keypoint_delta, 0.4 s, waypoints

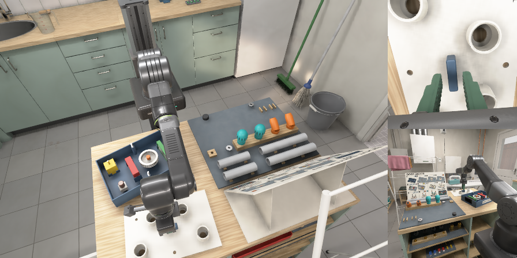R -120 747 265, 0 100 0, -25 0 97, 28. Base. Camera 800, -4 74 67, 100 5 0

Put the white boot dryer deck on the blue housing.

R502533501 B500500500
